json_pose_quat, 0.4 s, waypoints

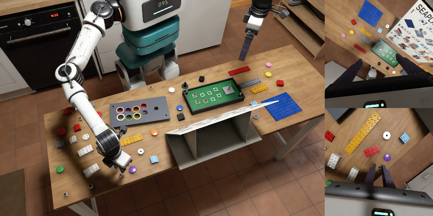R 530 -488 62, -1 1 -100, 93 37 0, 23. L 481 199 323, 0 0 -100, 50 -87 0, 128. Base. Camera 928 -543 1046, -46 31 -83, 57 82 -1
{"right": {"position": [0.530, -0.488, 0.062], "rotation": [0.006, -0.563, -0.827, -0.002], "gripper": 0.023}, "left": {"position": [0.481, 0.199, 0.323], "rotation": [0.000, 0.966, 0.258, 0.001], "gripper": 0.128}, "base": [0.000, 0.000, 0.000]}

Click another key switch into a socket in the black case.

{"right": {"position": [0.538, -0.500, 0.051], "rotation": [0.000, -0.563, -0.827, 0.002]}, "left": {"rotation": [0.000, 0.966, 0.258, 0.000]}}
